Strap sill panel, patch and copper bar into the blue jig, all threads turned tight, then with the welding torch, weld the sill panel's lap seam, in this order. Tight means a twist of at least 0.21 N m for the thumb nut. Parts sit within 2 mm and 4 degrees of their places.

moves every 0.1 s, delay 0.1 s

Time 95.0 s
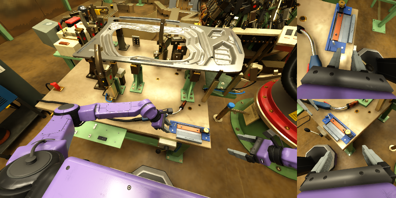C553 R604647292458576549576500565094e623574187 L523662318560579486477500403035e409609309 E514553

L424501495e437475466
L424502495500501500500e441471463
L423502496500501500497e445466460
L423502496e450462458
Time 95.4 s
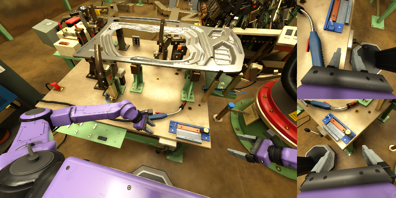C553 R604647292458576549576500565094e623574187 L500662317560579486476501403033e389600298 E514553

L423501496e456460456
L423502496
L423502497
L423503497
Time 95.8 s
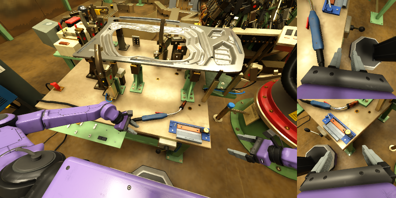C553 R604647292458576549576500565094e623574187 L476663316560578486476501403032e376587285 E514553

L423503497
L423504497
L423505497
L424505497
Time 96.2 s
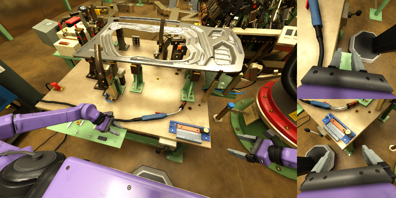C553 R604647292458576549576500565094e623574187 L452664315560579485476501403032e370574273 E514553

L424505497
L424505496e498478479
L426505496e499481483
L440505497e500487490
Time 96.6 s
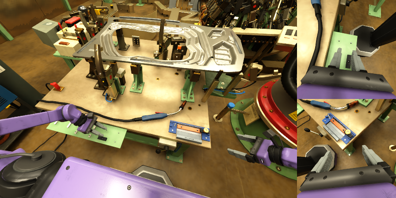C553 R604647292458576549576500565094e623574187 L428666314560578485476500403032e369567265 E514553

L457503498
L474502499
L485501499
hold
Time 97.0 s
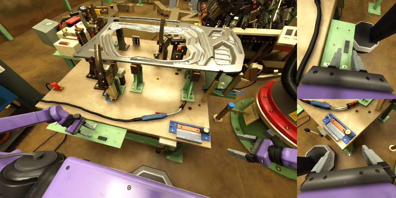C553 R604647292458576549576500565094e623574187 L417666313560578485476500403032e369565263 E514553

L496501500
hold
hold
hold
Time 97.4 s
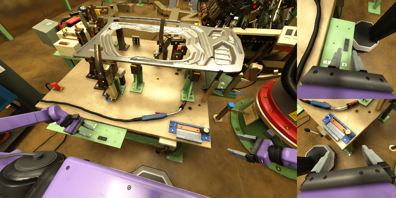C553 R604647292458576549576500565094e623574187 L416667313560578485476500403032e369565263 E514553

L509509498
L517519497
L523526495
L523527495
L521525495500500501500
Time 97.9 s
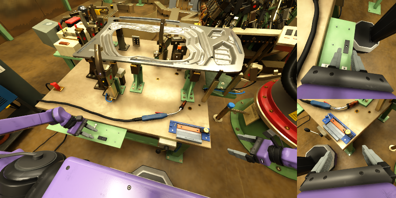C553 R604647292458576549576500565094e623574187 L420672312560578485476500403032e369569266 E514553

L518523496
L514517497
L509512498500500500500
hold
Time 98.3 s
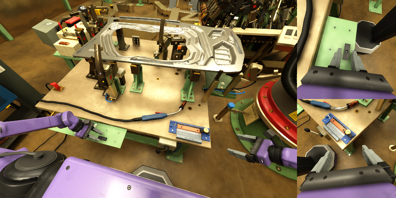C553 R604647292458576549576500565094e623574187 L426679311560579485476500403032e369573270 E514553

hold
hold
hold
L500500500500500500468
hold
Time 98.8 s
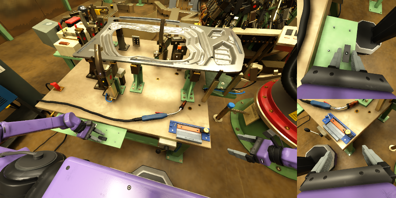C553 R604647292458576549576500565094e623574187 L427680311560579485476500403032e369573270 E514553

hold
hold
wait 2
L500491500
L501482501
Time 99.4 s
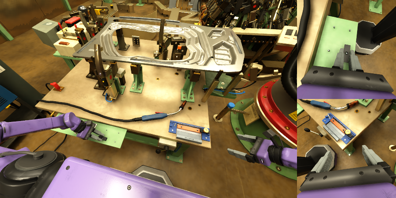C553 R604647292458576549576500565094e623574187 L427680311560579485476500403020e369573270 E514553

L505474504
L510472509
L520473517
L528474525
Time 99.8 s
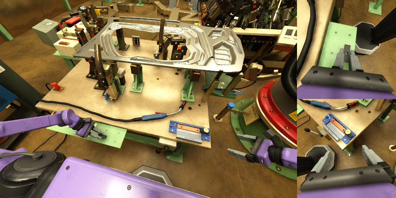C553 R604647292458576549576500565094e623574187 L429673313560579485476500403020e369571268 E514553

L534476530
L536477532
L539479534
L541482535
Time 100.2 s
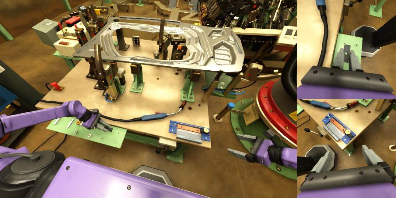C553 R604647292458576549576500565094e623574187 L440665323560579485475500403020e370575272 E514553

L546486536
L551490534
L556493526e517530533
L559495518
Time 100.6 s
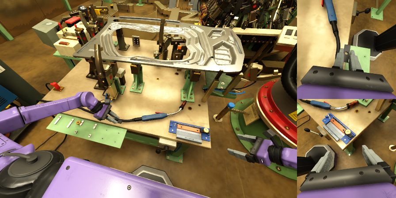C553 R604647292458576549576500565094e623574187 L456661333560579484475499403020e374583283 E514553

L556497509
L552498504
L550499500
L551499498
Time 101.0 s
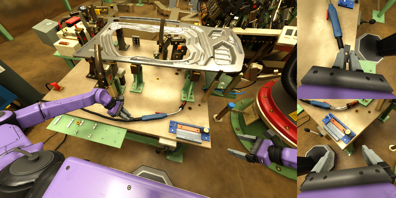C553 R604647292458576549576500565094e623574187 L473660335560579484475499403020e380591291 E514553

L554499497
L557499496
L558499495
L559499494
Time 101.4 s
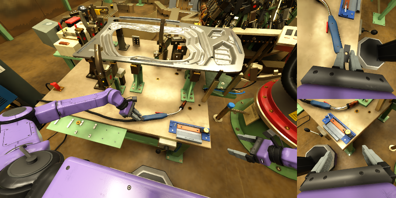C553 R604647292458576549576500565094e623574187 L490660334560579484475499403020e388596300 E514553

L559499494e536520525
L559499494e539520524
L559499494
L559499494
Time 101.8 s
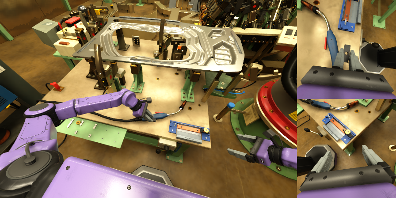C553 R604647292458576549576500565094e623574187 L509660332560579484475499403020e400602307 E514553

L559499494
L559499495
L559500494
L557501494
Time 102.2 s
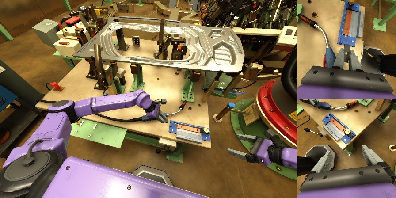C553 R604647292458576549576500565094e623574187 L527660331560579484475499403020e415606314 E514553

L549505494e543511508
L538509495
L524510496
L512508498
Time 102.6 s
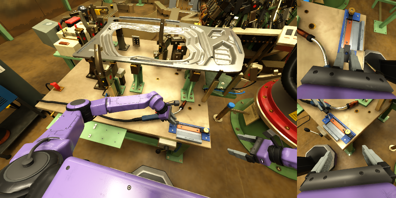C553 R604647292458576549576500565094e623574187 L540662329560579485475500403020e425608316 E514553

hold
L501502500
hold
hold
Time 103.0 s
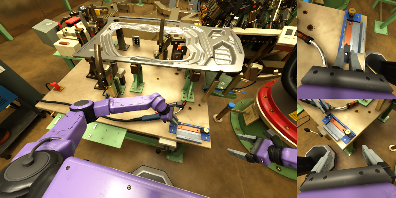C553 R604647292458576549576500565094e623574187 L542664329560579485476500403020e429610316 E514553

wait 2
L499501499
L499503499500499500500
L499505499
L500506500
L500506500
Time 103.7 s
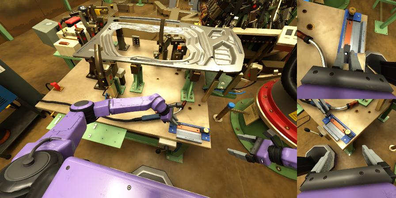C553 R604647292458576549576500565094e623574187 L542665328560579485476500403020e428610316 E514553

L500506500
L500506500
L500506500
L500506500
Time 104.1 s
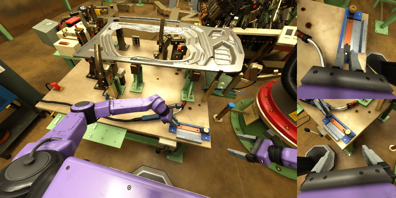C553 R604647292458576549576500565094e623574187 L542667328560579485476500403020e429611315 E514553

L500507500
L500507500
L500507500
L500507500
